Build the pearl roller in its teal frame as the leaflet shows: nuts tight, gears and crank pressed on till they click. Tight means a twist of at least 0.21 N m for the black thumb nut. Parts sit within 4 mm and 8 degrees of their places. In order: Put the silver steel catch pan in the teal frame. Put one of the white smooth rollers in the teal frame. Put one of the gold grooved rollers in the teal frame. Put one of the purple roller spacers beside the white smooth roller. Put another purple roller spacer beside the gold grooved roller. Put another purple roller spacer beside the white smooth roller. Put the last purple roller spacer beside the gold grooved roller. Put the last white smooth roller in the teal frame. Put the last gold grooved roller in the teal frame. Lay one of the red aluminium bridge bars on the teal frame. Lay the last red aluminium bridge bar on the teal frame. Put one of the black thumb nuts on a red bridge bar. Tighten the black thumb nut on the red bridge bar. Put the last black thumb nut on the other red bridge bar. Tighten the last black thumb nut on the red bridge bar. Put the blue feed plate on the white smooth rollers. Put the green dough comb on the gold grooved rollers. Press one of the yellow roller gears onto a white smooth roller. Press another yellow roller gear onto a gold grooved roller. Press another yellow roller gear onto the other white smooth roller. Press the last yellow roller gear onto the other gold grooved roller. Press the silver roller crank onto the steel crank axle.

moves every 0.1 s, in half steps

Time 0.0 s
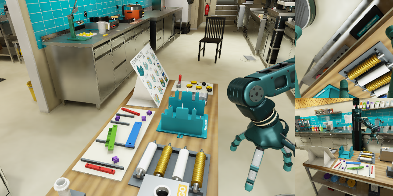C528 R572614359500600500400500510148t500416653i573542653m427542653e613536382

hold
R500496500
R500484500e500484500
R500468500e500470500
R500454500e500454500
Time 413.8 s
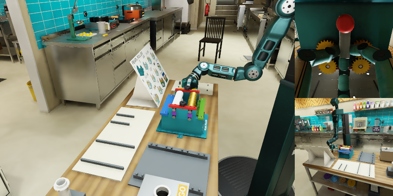C528 R547627495472518406580451467013t500485652i516509652m491505649e641606522

Rt500499500i501500500m499500500
R498500501t500499500m499501500
Rt500499500i501501500m498501500
Rt500498500i501501500m498501500
R499500498t500493500i505503500m492504501
Rt500487500i512507500m484509502
Ri512507500m486508502
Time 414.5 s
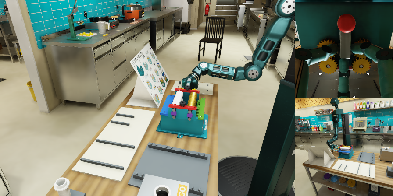C528 R547627495472517406580451467029t500477652i522513652m483510650e640606522

Rt500492500i506504500m490506502
Ri500500501
Ri498499500
R501502502i498499500
R504504507497500499500
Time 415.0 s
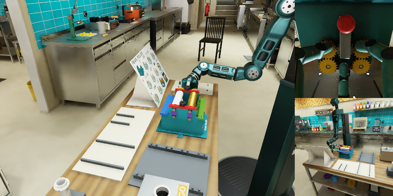C528 R547627495472517406580451467046t500469652i528516652m473515652e640606522

R509504520
R518498548498500501500
R525484569
R535452567
R542426554
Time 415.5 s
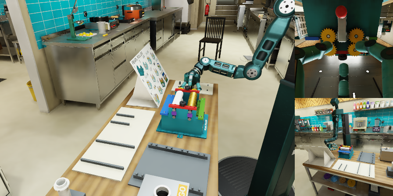C528 R554621508471516406580451467046t500469652i527516652m473515652e642606525

R542422543
R536436531
R520464516
hold
R498498501
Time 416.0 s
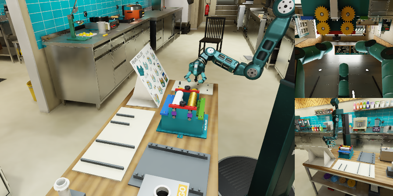C528 R560611514471516406580451467046t500469652i527516652m473515652e644607527

hold
hold
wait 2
R499500498
hold
hold
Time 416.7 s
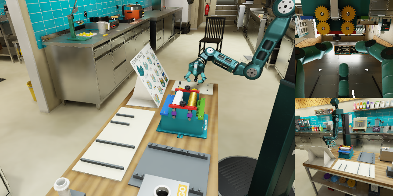C528 R559610514472516405581451467046t500469652i527516652m473515652e644607527

hold
hold
hold
hold
hold
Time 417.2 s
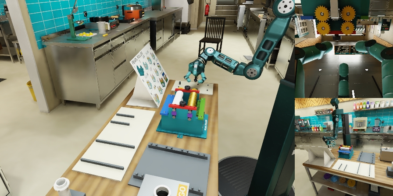C528 R559610514472516405581451467046t500469652i527516652m473515652e644607527

hold
hold
hold
hold
hold
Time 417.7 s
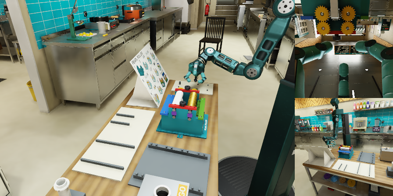C528 R559610514472516405581451467046t500469652i527516652m473515652e644607527

done
